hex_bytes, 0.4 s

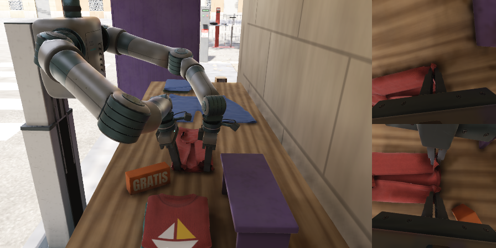R -28 574 961, 23 97 6, -14 9 -99, 7. L 86 576 955, -5 100 7, -15 7 -99, 7. Base. Camera 593, 0 38 92, 100 -1 0

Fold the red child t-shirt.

7FC7BE7F8800800800F2B8017D1801800800800F1D800800800
